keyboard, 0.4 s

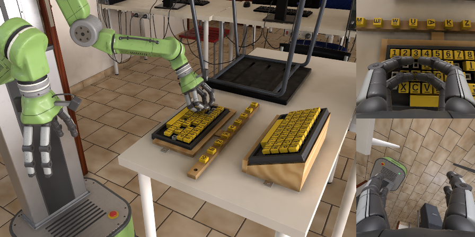R -299 442 621, 2 100 1, -11 1 -99, 126, tips 18 -74 147, 18 74 147, -18 74 147, -18 -74 147. L 83 608 1084, 48 82 -30, -54 1 -84, 6, tips 18 11 131, 18 -11 131, -18 -9 128, -18 8 128. Base. Camera 653, -2 51 86, 100 4 0

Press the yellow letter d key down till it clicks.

L> f2 w1 middle 0 -3 2 ring 0 4 2
